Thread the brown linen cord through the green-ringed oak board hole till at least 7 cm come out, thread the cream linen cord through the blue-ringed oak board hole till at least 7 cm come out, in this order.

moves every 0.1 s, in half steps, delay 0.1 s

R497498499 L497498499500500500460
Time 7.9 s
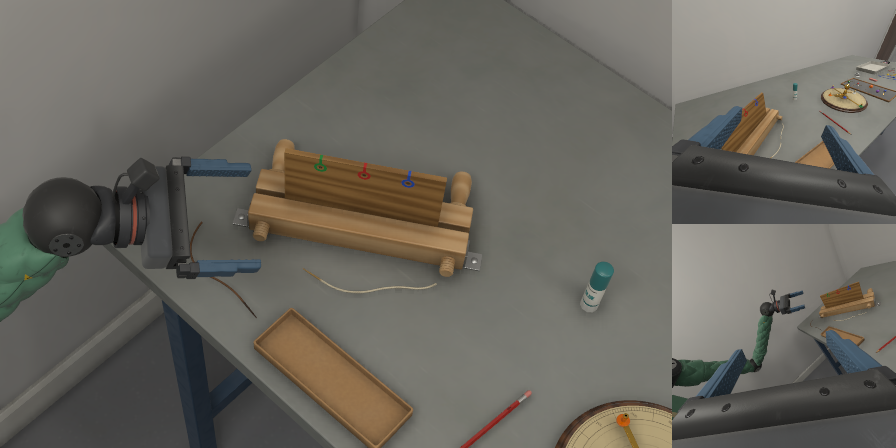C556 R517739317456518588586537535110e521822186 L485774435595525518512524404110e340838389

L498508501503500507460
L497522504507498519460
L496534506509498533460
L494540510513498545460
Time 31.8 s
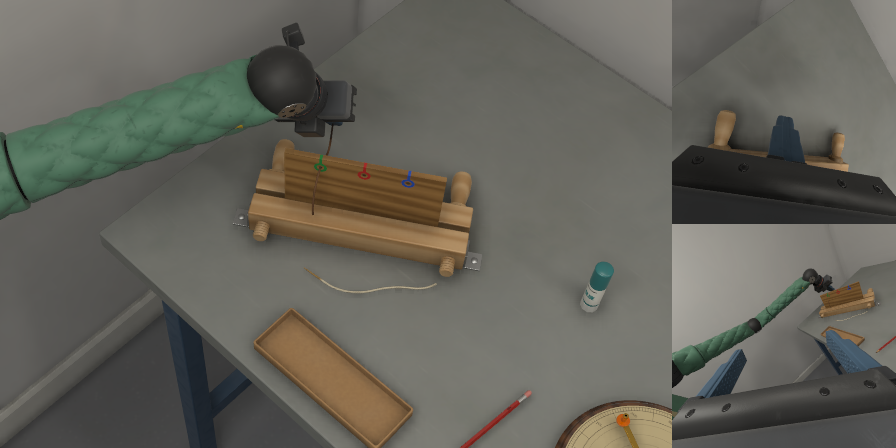C556 R517739317456518588586537535110e521822185 L511811503535584542594472479000e375777432

hold
hold
hold
hold
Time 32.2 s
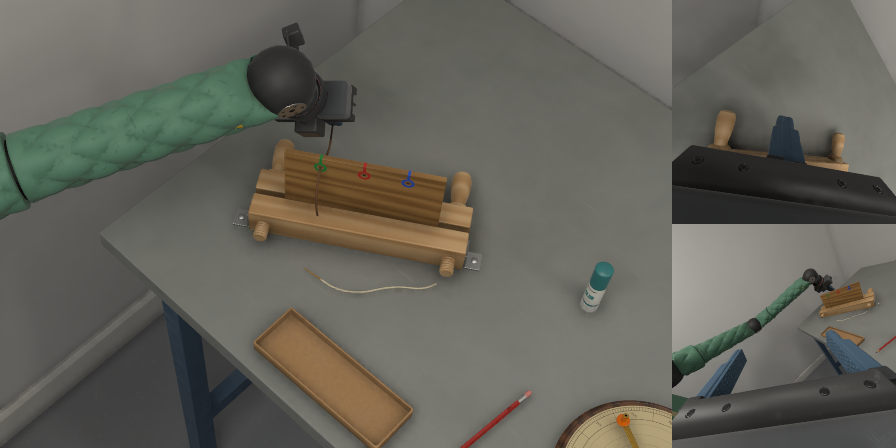C556 R517739317456518588586537535110e521822185 L511811503535584542594472479000e375777432

hold
hold
hold
hold
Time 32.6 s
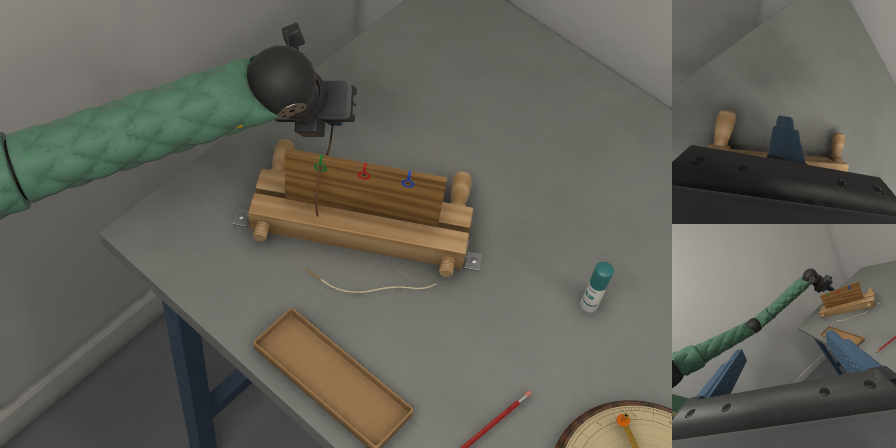C556 R517739317456518588586537535110e521822185 L511811503535584542594472479000e375777432

hold
hold
hold
hold
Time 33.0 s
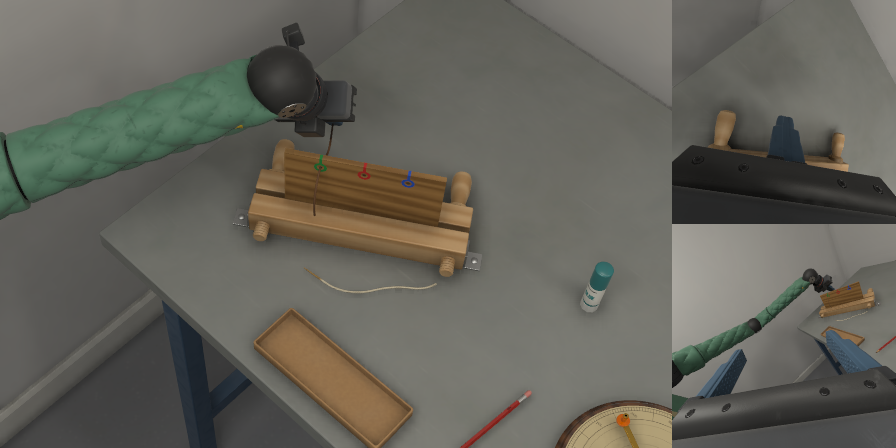C556 R517739317456518588586537535110e521822185 L511811503535584542594472479000e375777432

hold
hold
hold
L499496498500500500522
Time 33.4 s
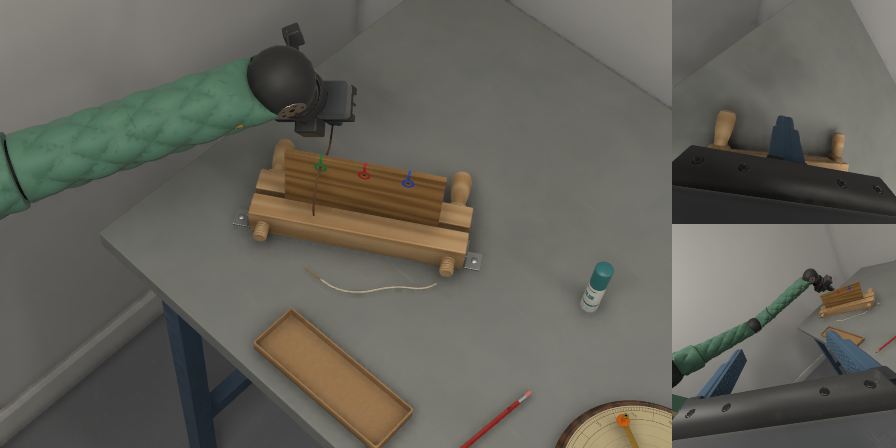C556 R517739317456518588586537535110e521822185 L511811503535584542594472479000e375777432

hold
hold
hold
hold
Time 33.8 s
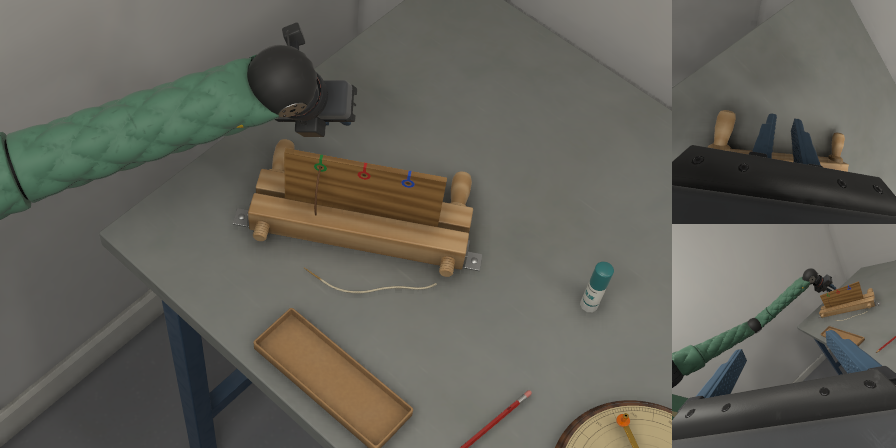C556 R517739317456518588586537535110e521822185 L511811503535584542594472479022e375777432

L498480496
L497454493
L498428483498496496500
L498412468495490494500
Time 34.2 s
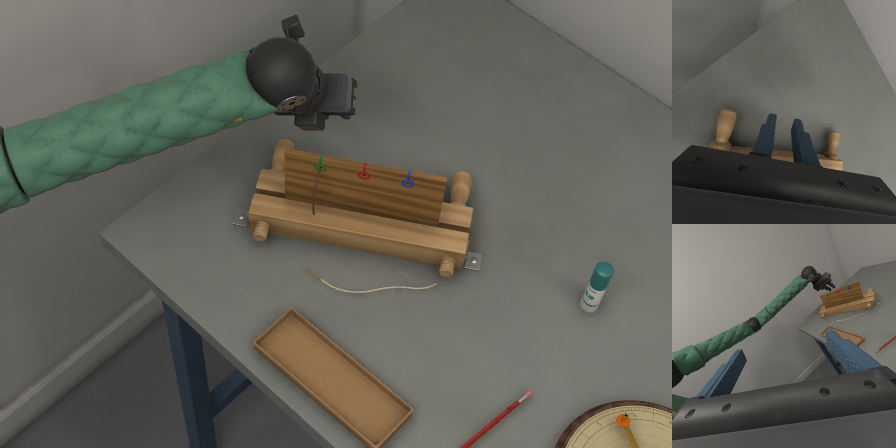C556 R517739317456518588586537535110e521822185 L511805502535584542594472479022e375775432

L499416447491484491500
L499430425487476486500
L499460410483472484500
L499482401481468483500
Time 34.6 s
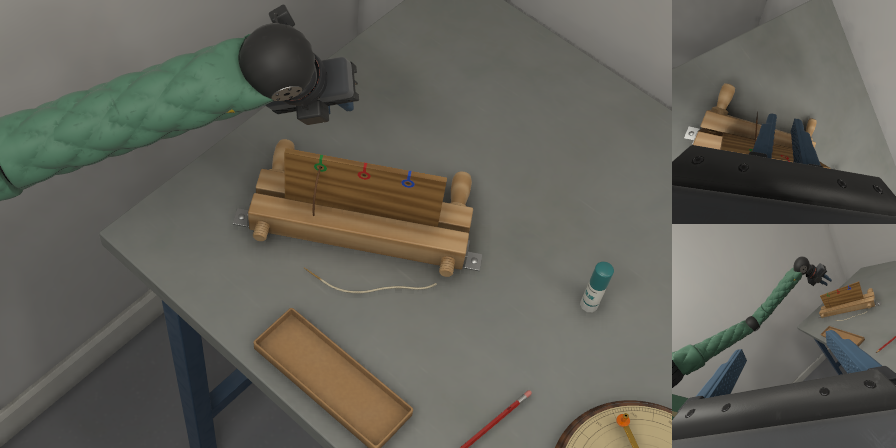C556 R517739317456518588586537535110e521822185 L511788487536584540592461498022e372774433

L499496396478464482500
L499504396478462482500
L498516399477462484500
L499532405474462488500
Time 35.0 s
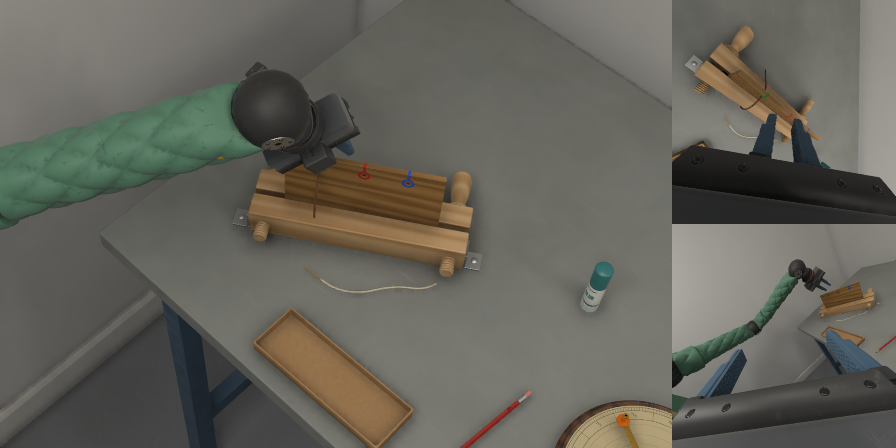C556 R517739317456518588586537535110e521822186 L510789468537585537584452525022e371780431

L498552417470464497500
L494562441466468508500
L493572457463468516500
L491576473466470521500
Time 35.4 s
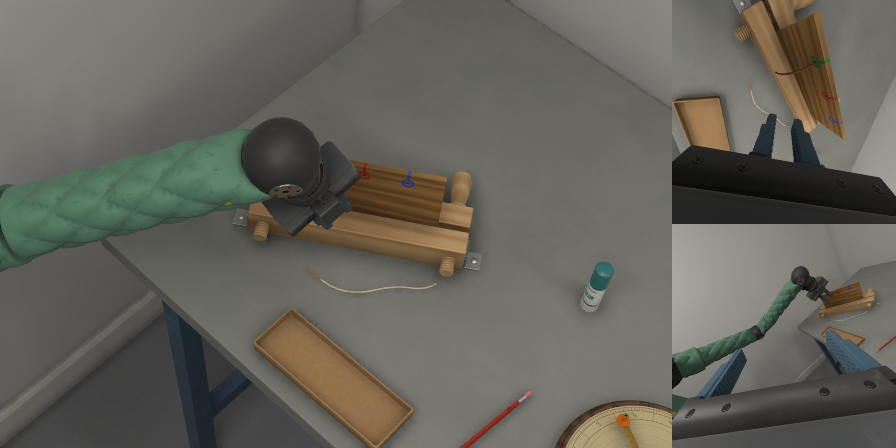C556 R517739317456518588586537535110e521822186 L510800452528593525573462557022e374790426

L492580484467474525500
L491584491469474528500
L491582495475478526500e547498486
L495570498482488518500e532492493
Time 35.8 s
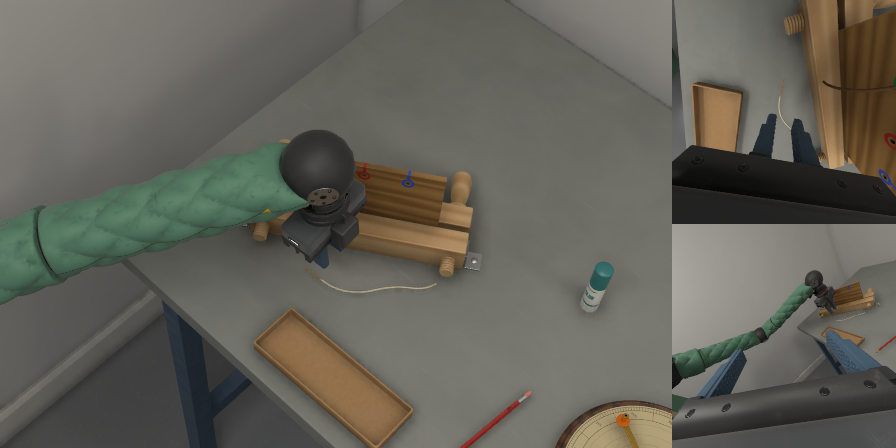C556 R517739317456518588586537535110e521822186 L508819449506600506564492576022e383795421

L495550503491494509500
L496540500
L497522499
hold
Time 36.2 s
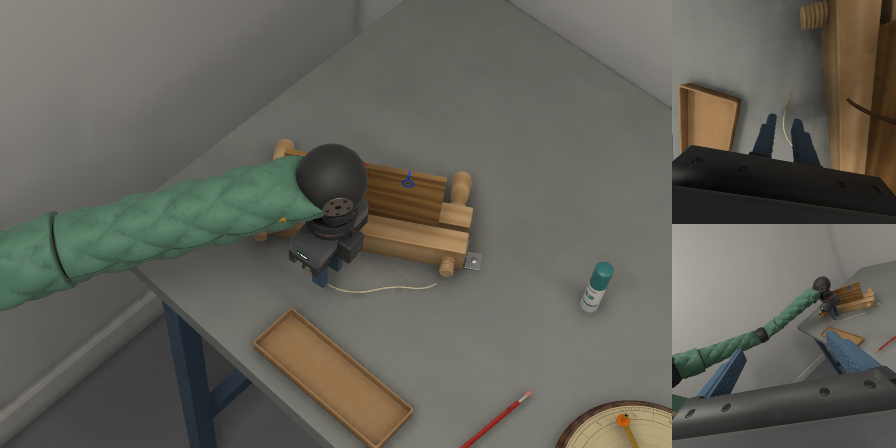C556 R517739316456518588586537535110e521822185 L508830449500600500561500579022e386795420

hold
hold
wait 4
L496508502500502500500
L496518502
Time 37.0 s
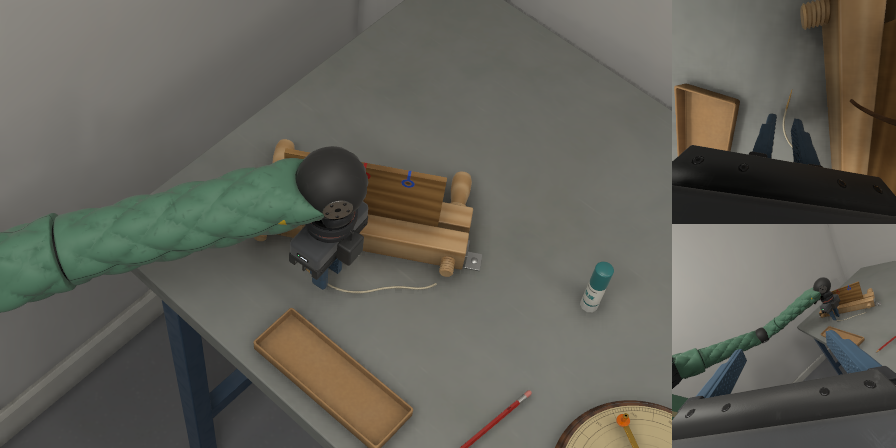C556 R517739316456518588586537535110e521822185 L508831449500600500561500579022e386795420

L497520499
L499512498
L497508499
L497506499
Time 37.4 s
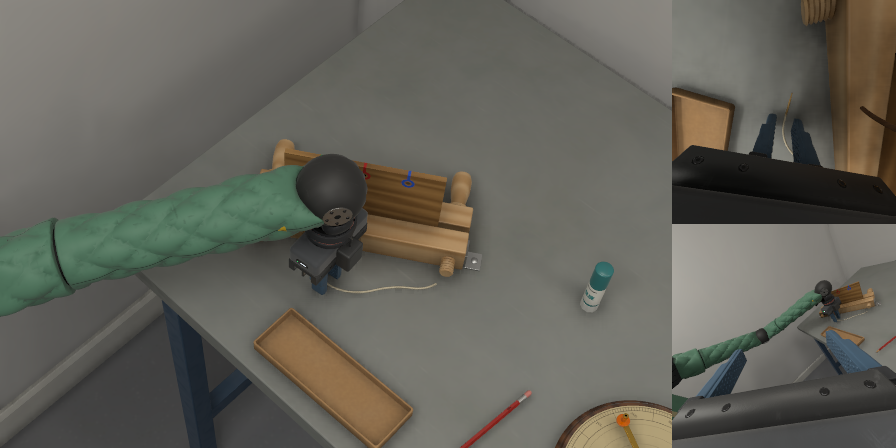C556 R517739317456518588586537535110e521822185 L508835449500600500562500579022e386797419

L497504499
L497502499
hold
hold
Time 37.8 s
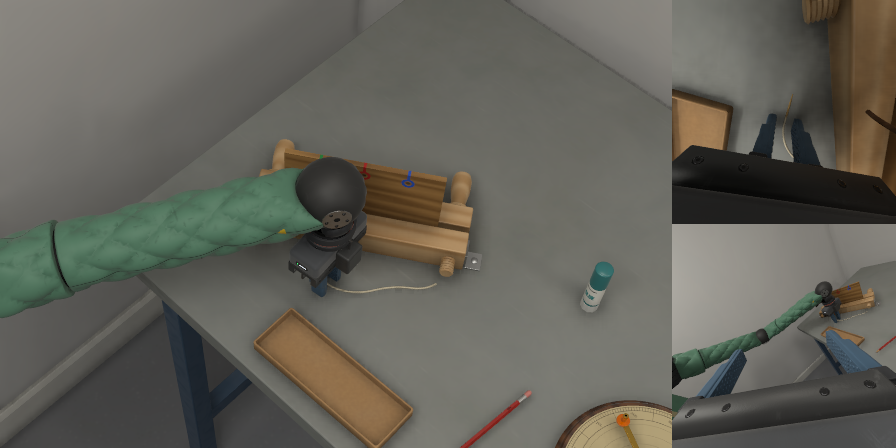C556 R517739316456518588586537535110e521822185 L508836449500600500562500579022e386797419

hold
L498498501500500500497
hold
L497498499500500500497
hold
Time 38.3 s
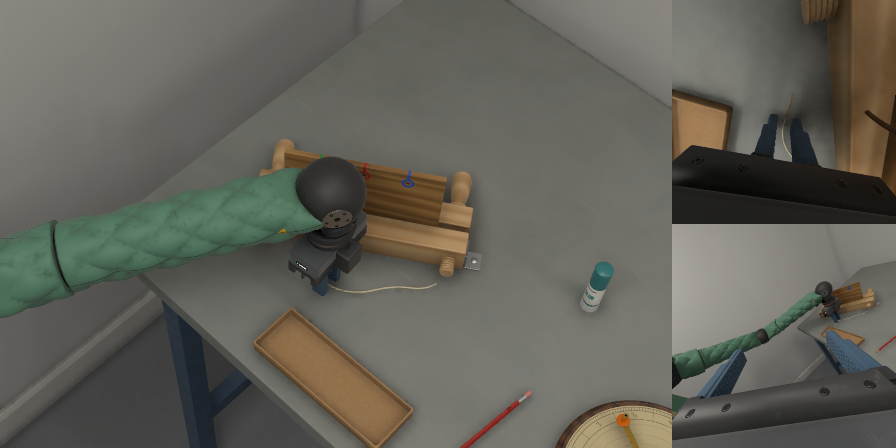C556 R517739316456518588586537535110e521822185 L508836450500600500562500579016e386797419

L497498499500500500497
hold
L499498498500500500497
hold
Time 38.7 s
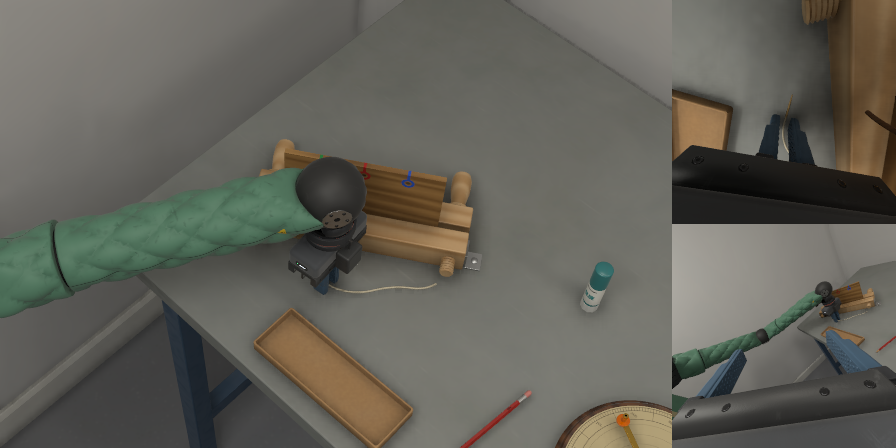C556 R517739316456517588586537535110e521822185 L508836449500600500562500579010e386797419

L497498499500500500497
hold
L497498499500500500497
hold
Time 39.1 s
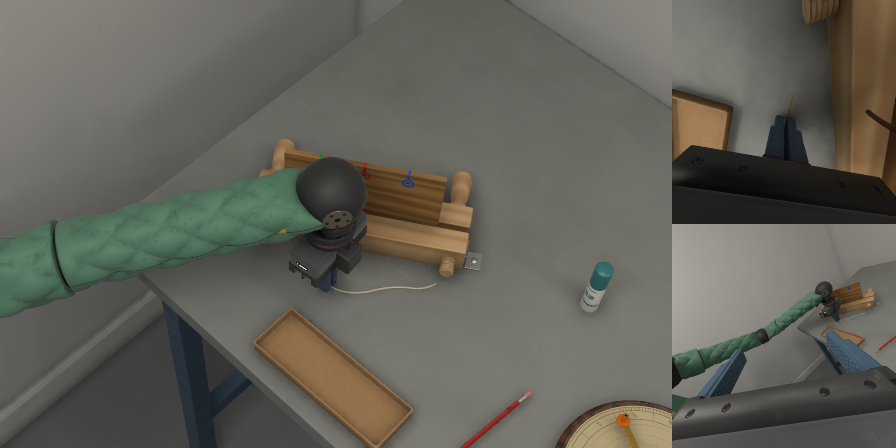C556 R517739316456517588586537535110e521822185 L508836449500600500562500579001e386797419

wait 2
L500488500501502497500
L501470502503502496500
L504456503509506491500
L508452503518514482500
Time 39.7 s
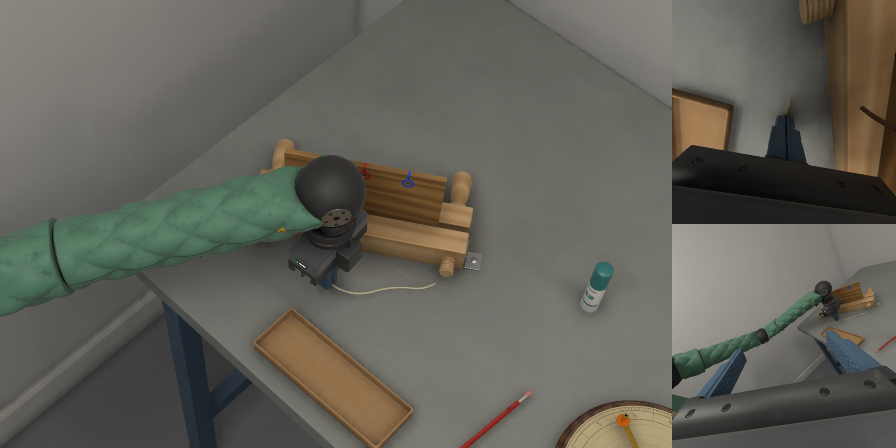C556 R517739317456518588586537535110e521822185 L508834450501600501562499578000e385796419

L510452506524520475500
L512452507529524473500
L515456504532528474500
L517456503533530477500
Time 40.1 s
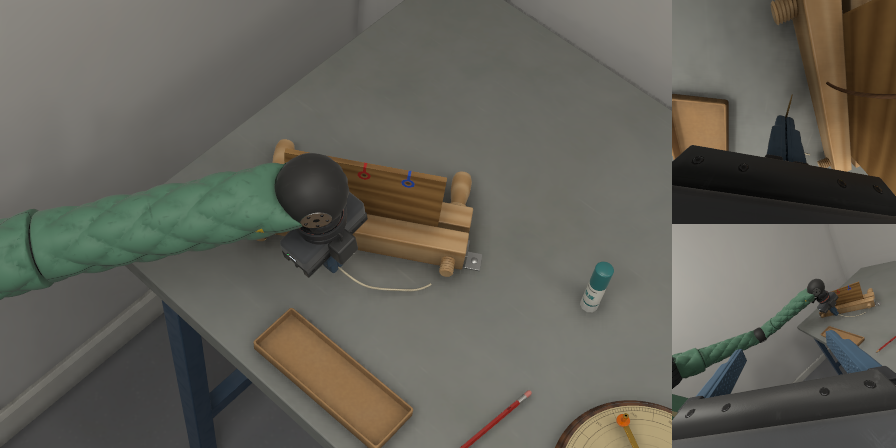C556 R517739316456517588586537535110e521822185 L511824451518597516570476567000e378795422

L519454502532532483500
L521450499530536488500
L522450494526538499500
L526452490521540508500
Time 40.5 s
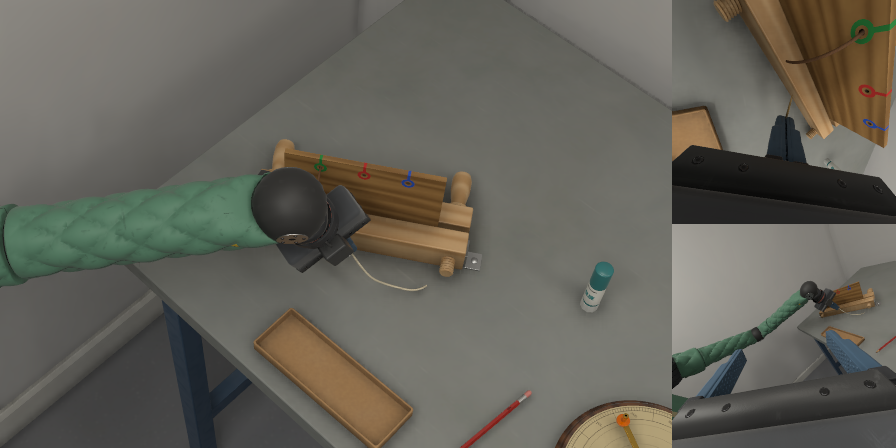C556 R517739317456518588586537535110e521822185 L515814451537588531579453540000e371792425

L531456485512542516500
L529462482502542528500
L527468483493536532500
L526474485489532532500
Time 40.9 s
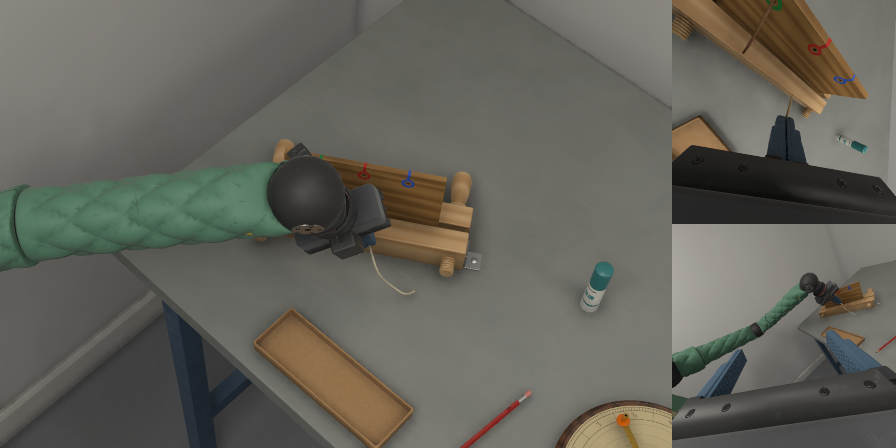C556 R517739317456518588586537535110e521822186 L521806448535589528592461509000e378784428

L527476491484532536500
L527482505482530535500
L523490516482526531500
L516498524482520527500
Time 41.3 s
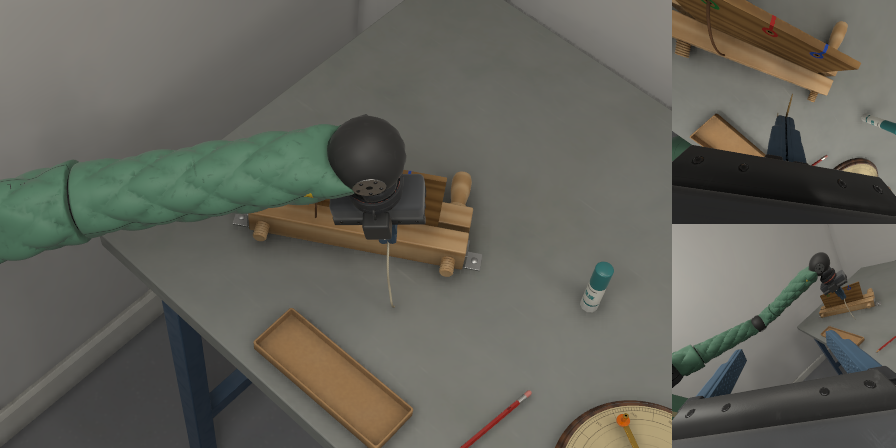C556 R517739317456518588586537535110e521822185 L528802447516598512598486489000e395774427

L509502527485512520500
L504506527491506513500
L501504520
L496500511
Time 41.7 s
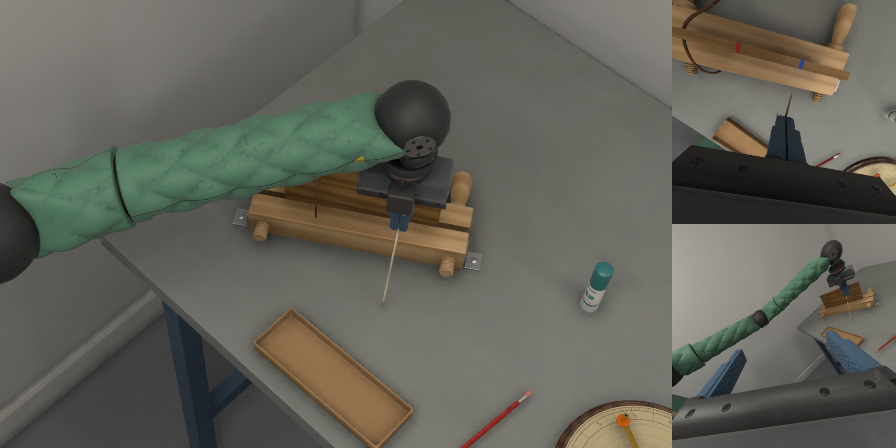C556 R518739316456517588586537535110e521822185 L531803453501600500598500479000e408767423

L496498502500498500500
hold
hold
L499498507
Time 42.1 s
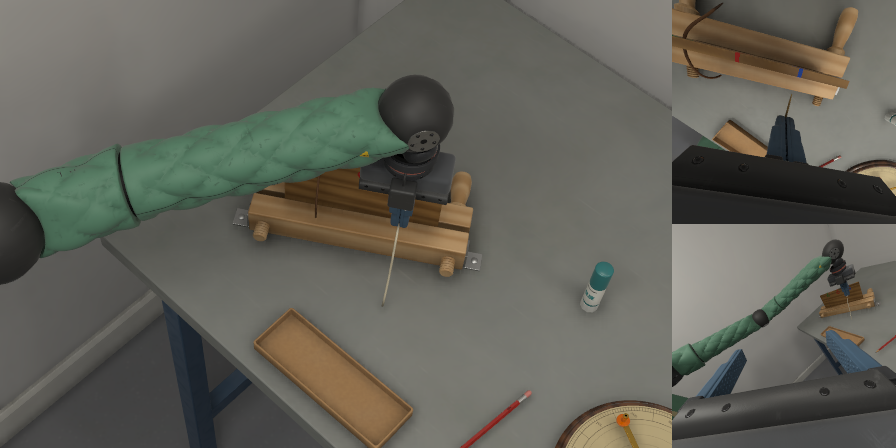C556 R517739316456517588586537535110e521822185 L531803454500600500598500479000e409766423

L500498513
L502498517
L501496515
L500496513
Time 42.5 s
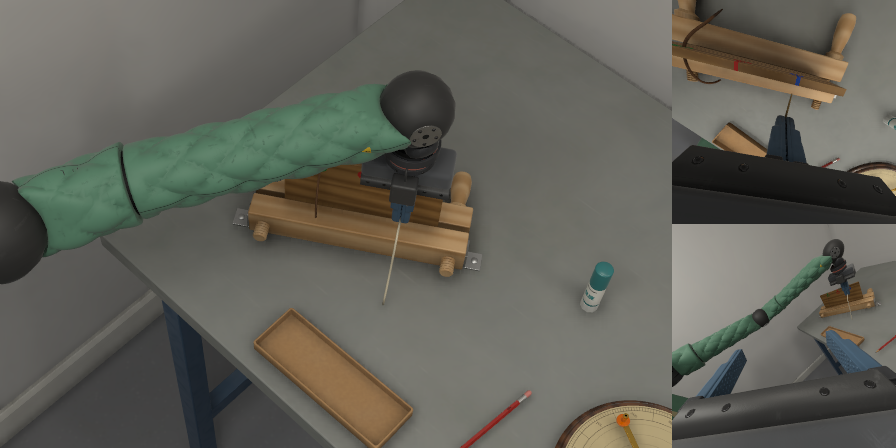C556 R518739316456517588586537535110e521822185 L532804457500600500598500479000e411765422

L500496509
hold
hold
hold
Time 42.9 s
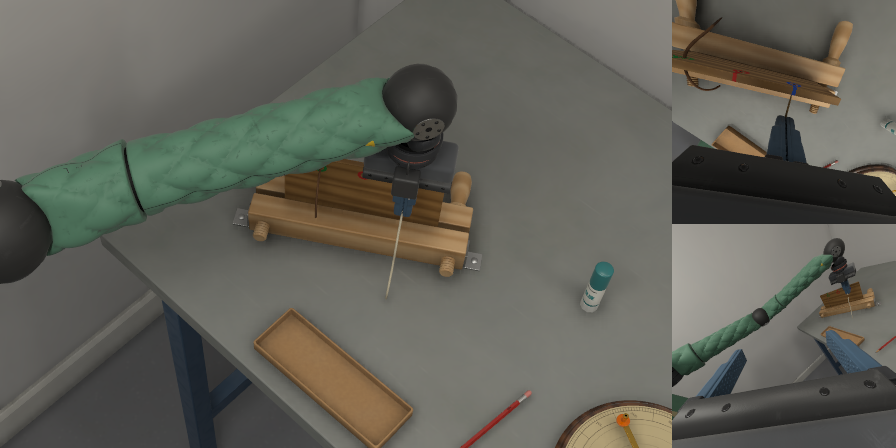C556 R517739316456517588586537535110e521822185 L532803458500600500598500479000e411764422

hold
L496496502
L497496504
L497496504
L497498504
L498498505
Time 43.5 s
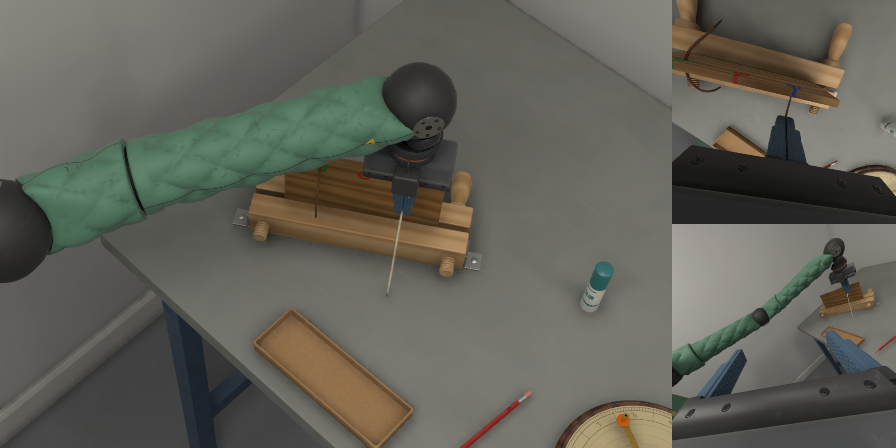C556 R518739316456517588586537535110e521822185 L532803459500600500598500479000e411764422

L498498505
L498496505
L498496505
L498496505
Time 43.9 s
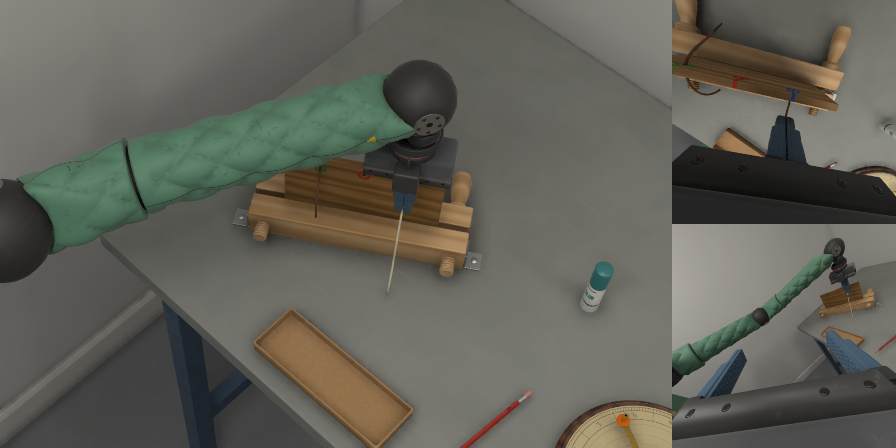C556 R518739316456517588586537535110e521822185 L533803460500600500598500479000e412764422

L498498505
L498498505
L499498507
L497496508
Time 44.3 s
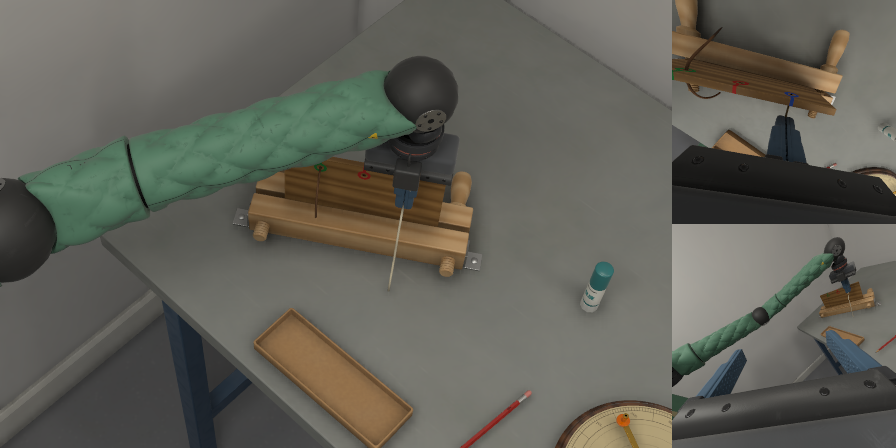C556 R518739316456517588586537535110e521822185 L533803462500600500598500479000e413763422

L497496508
L499498507
L500498509
L500496509
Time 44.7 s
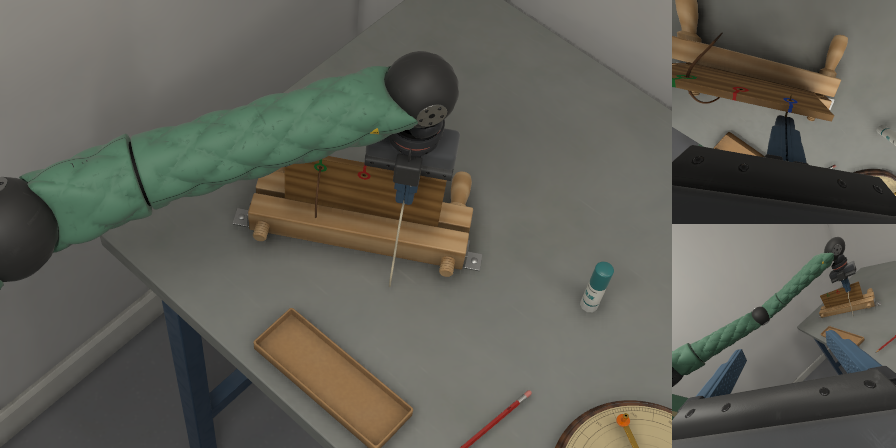C556 R517739316456517588586537535110e521822185 L533803464500600500598500479000e414762422

L499496507
L497496508
L497496508
L498496505
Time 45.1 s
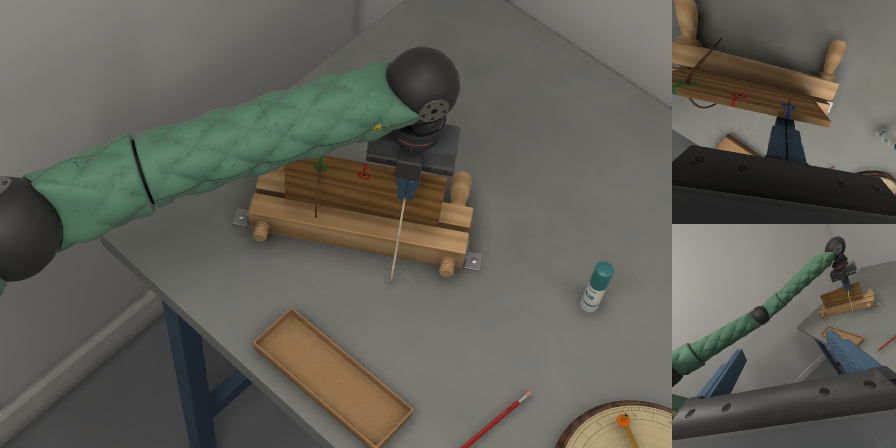C556 R518739316456517588586537535110e521822185 L534803466500600500598500479000e415761421

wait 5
L496498500
hold
hold
L497496499499500498528
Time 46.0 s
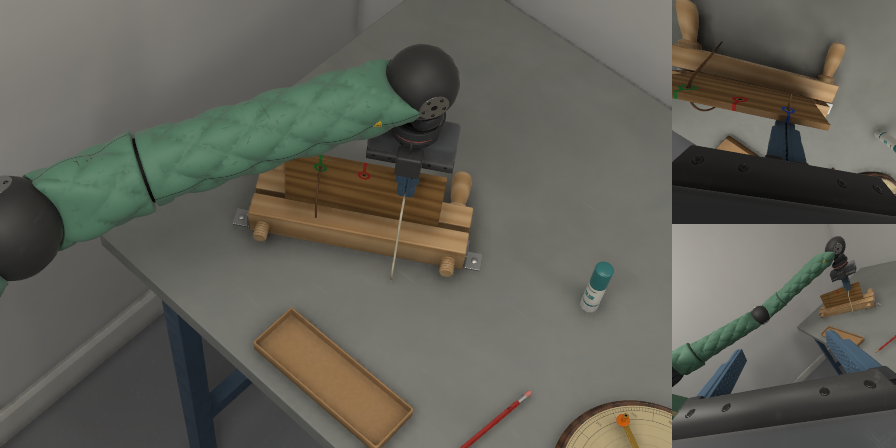C556 R518739316456517588586537535110e521822185 L534803466500600500598500479000e415761421

hold
hold
hold
hold
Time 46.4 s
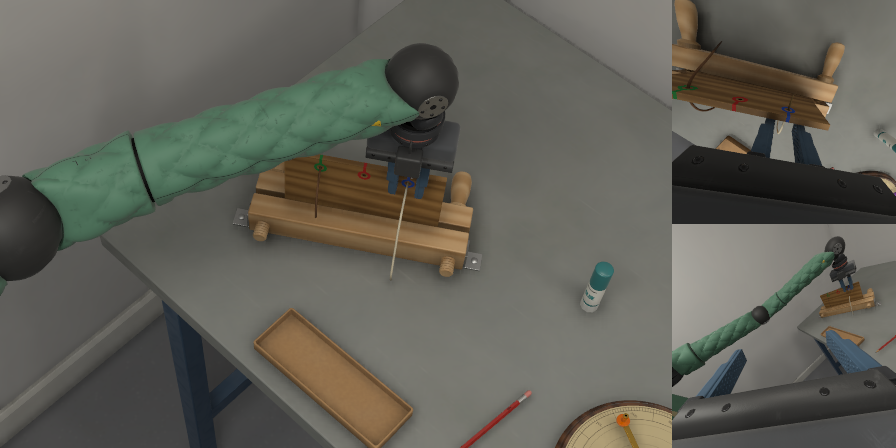C556 R517739316456517588586537535110e521822185 L534803466500600500598500479028e415761421

hold
hold
L496484497
L496466495
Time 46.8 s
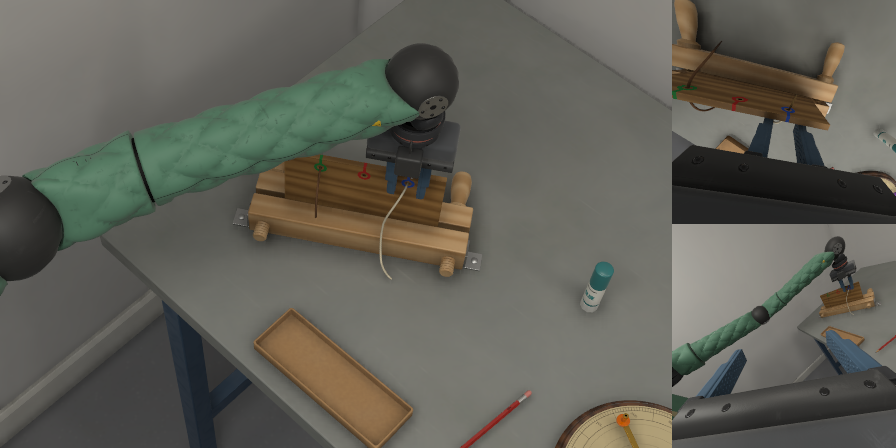C556 R518739316456517588586537535110e521822185 L534803466500600500598500479028e415761421

L497456504506500495500
L498458514512498488500
L500470527515496480500
L504484536517496476500
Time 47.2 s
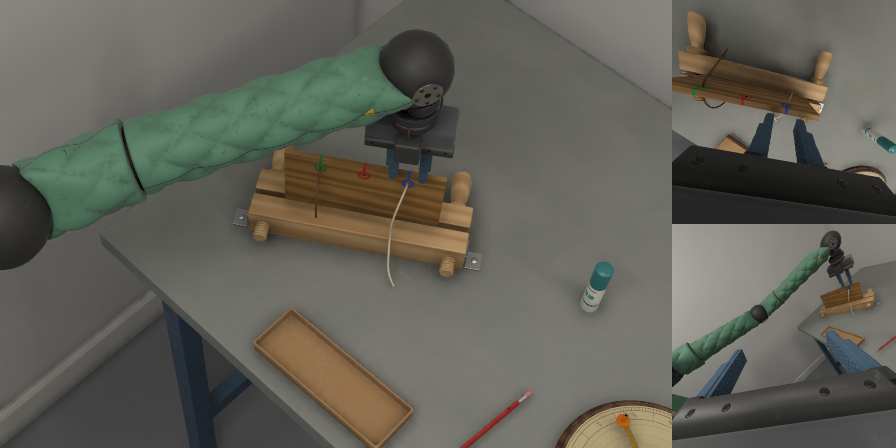C556 R518739316456517588586537535110e521822185 L534795468507600506598495480028e412759423

L507494537521496474500
L507494537520496473500
L506500535521496470500
L504508531520496473500
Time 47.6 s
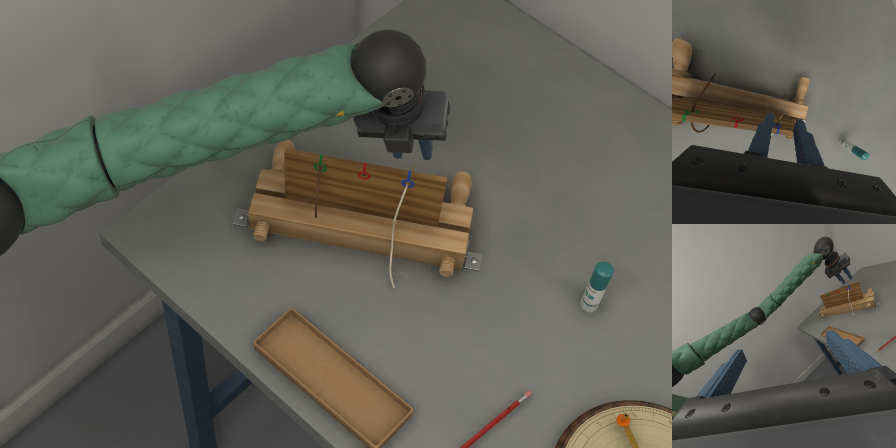C556 R518739316456517588586537535110e521822185 L536794476525595520596478481028e403762427

L502522519519496475500
L500532504514496478500
L500534496509498487500
L497530495
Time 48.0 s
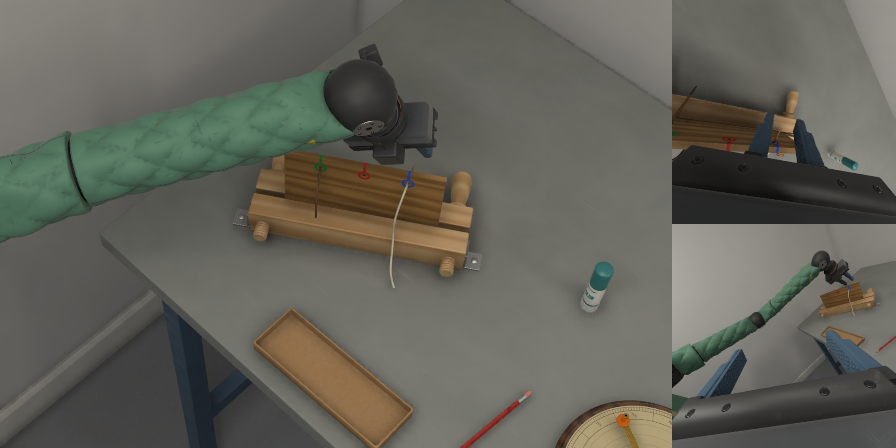C556 R517739317456518588586537535110e521822185 L537800479540586532592465481028e394769429

L498518492
L497514493
hold
L497500499
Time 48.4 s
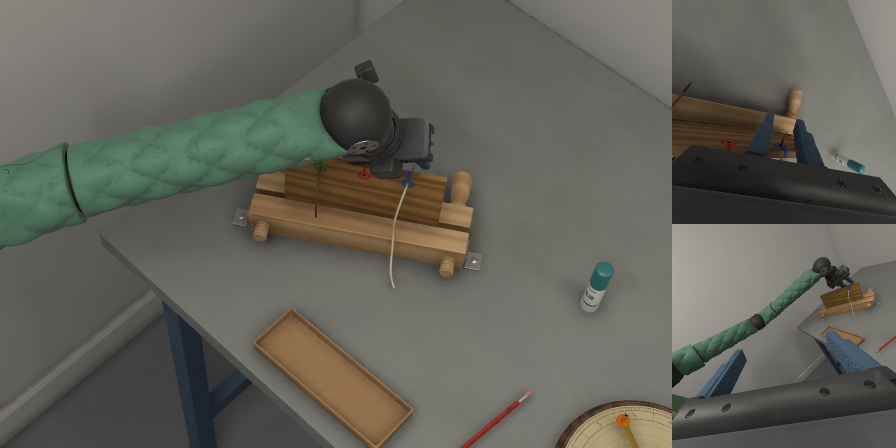C556 R517739317456518588586537535110e521822185 L537804478540585533591464480028e392772428

hold
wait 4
L499496498
hold
hold
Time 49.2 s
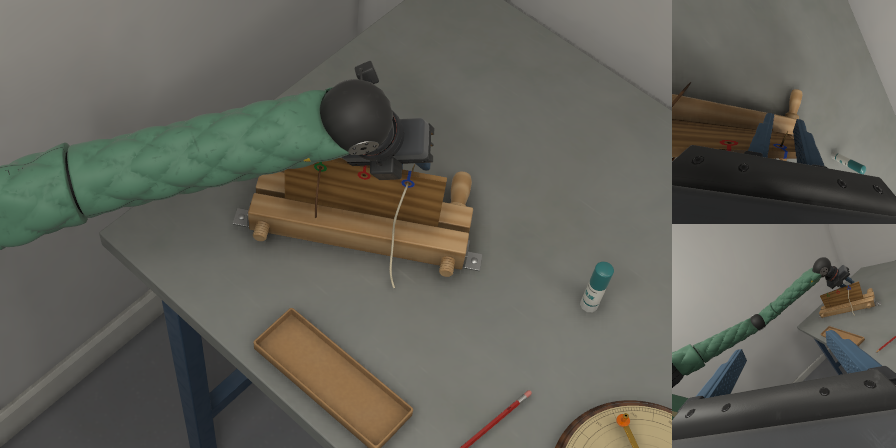C556 R517739317456518588586537535110e521822185 L537804478541585533591464480028e392772428

hold
L497496499499500498497
hold
L497496499500500500500
L499496498500500500497
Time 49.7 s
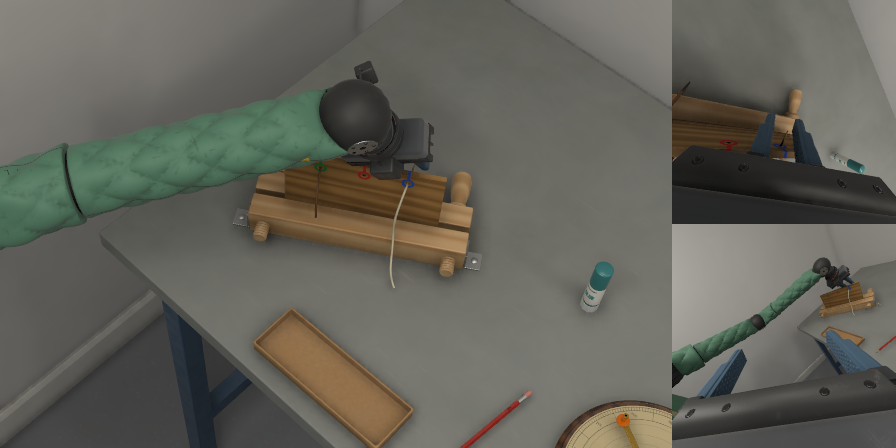C556 R517739317456518588586537535110e521822185 L537804478541585533591464480025e392773428

hold
L497498499500500500497
hold
L497496499500500500497
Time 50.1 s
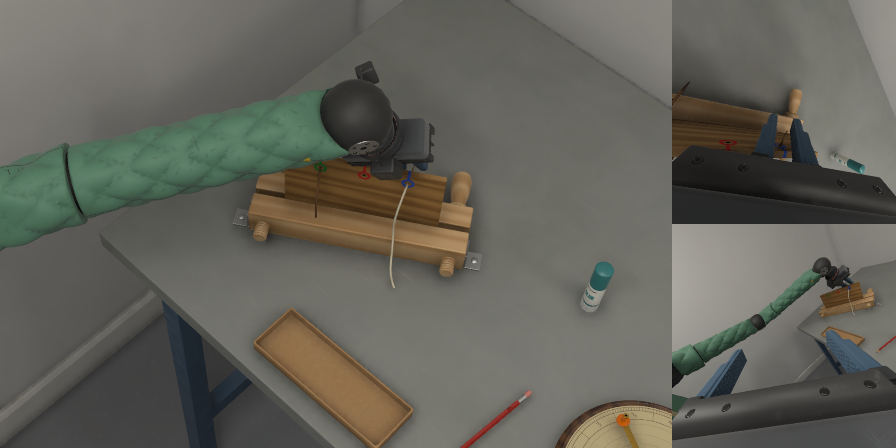C556 R517739317456518588586537535110e521822185 L537804478541585533591464480019e392773428

hold
L497496499500500500497
hold
L497496499500500500497
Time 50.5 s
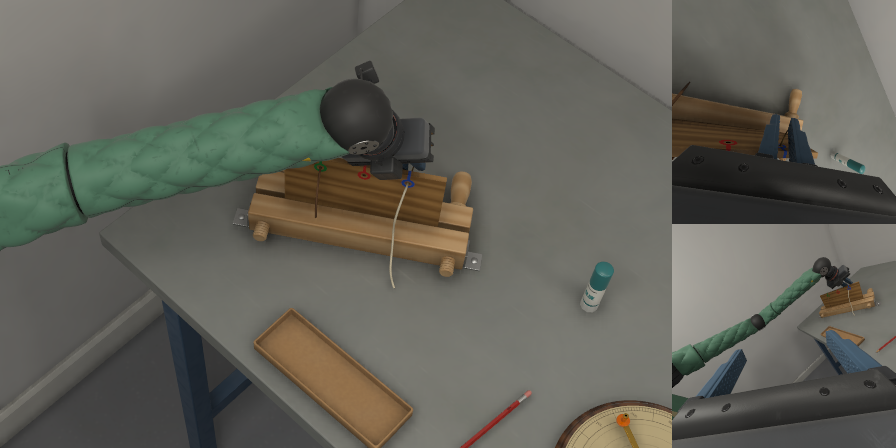C556 R517739317456518588586537535110e521822185 L537804478541585533591464480013e392772428

hold
L497498499502500499497
hold
L497496499500500500497
